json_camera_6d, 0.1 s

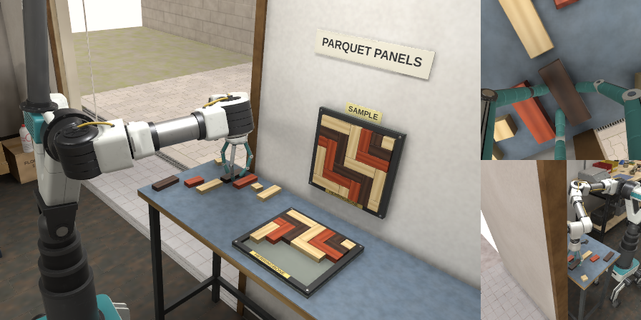R -23 57 1590, -5 89 46, 20 -44 87, 42, tips 0 -26 199, 27 15 199, -23 12 199. Base. Camera 797, 5 -89 -46
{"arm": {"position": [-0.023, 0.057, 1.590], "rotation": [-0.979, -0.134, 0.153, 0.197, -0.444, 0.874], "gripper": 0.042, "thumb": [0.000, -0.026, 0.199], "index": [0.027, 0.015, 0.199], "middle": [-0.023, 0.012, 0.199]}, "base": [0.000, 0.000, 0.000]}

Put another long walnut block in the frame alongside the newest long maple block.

{"arm": {"position": [-0.021, 0.038, 1.577], "rotation": [-0.977, -0.139, 0.160, 0.206, -0.442, 0.873], "gripper": 0.026, "thumb": [0.000, -0.023, 0.198], "index": [0.019, 0.010, 0.197], "middle": [-0.018, 0.011, 0.198]}, "base": [0.000, 0.000, 0.000]}
